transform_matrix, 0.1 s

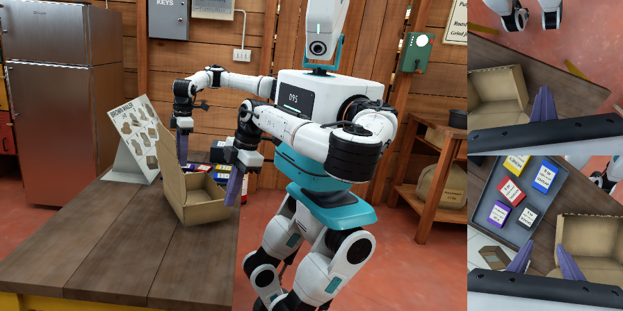R 439 -234 112, 1 0 -100, -1 100 0, 57. L 380 121 121, 15 -9 -98, -10 99 -10, 0. Base. Camera 681 860 541, -36 -87 -34, -93 35 8
right matrix: -1.000 -0.010 0.006 0.439 -0.010 1.000 -0.001 -0.234 -0.006 -0.001 -1.000 0.112; gripper: 0.057
left matrix: -0.984 -0.103 0.149 0.380 -0.117 0.989 -0.089 0.121 -0.138 -0.105 -0.985 0.121; gripper: 0.000
base: 0.000 0.000 0.000

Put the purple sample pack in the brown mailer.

right matrix: -0.993 0.120 -0.002 0.425 0.120 0.993 0.001 -0.282 0.002 0.000 -1.000 0.108; gripper: 0.076
